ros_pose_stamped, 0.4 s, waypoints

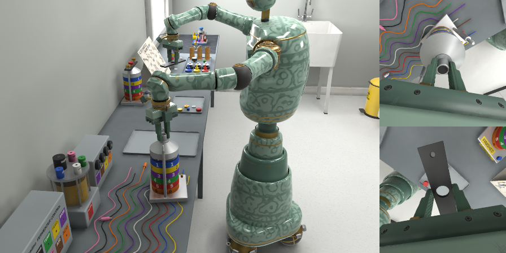R 523 -168 292, 0 1 -100, 81 -59 -1, 39. L 449 618 247, -3 1 -100, -72 -70 2, 23. Base. Camera 217 1857 920, 10 -89 -45, -99 -10 -1
right_pose: {position: {x: 0.5234, y: -0.1683, z: 0.2922}, orientation: {x: -0.891, y: -0.453, z: -0.005, w: 0.005}}
right_gripper: {position: 0.0390}
left_pose: {position: {x: 0.4491, y: 0.6177, z: 0.2470}, orientation: {x: 0.921, y: -0.389, z: -0.014, w: 0.003}}
left_gripper: {position: 0.0232}
base: {forward: 0.0000, left: 0.0000, turn_left: 0.000}

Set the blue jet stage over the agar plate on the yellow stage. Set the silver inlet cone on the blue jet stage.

right_pose: {position: {x: 0.5231, y: -0.1685, z: 0.2925}, orientation: {x: -0.891, y: -0.453, z: -0.005, w: 0.006}}
right_gripper: {position: 0.0014}
left_pose: {position: {x: 0.4494, y: 0.6183, z: 0.2370}, orientation: {x: 0.921, y: -0.389, z: -0.015, w: 0.002}}
left_gripper: {position: 0.0133}
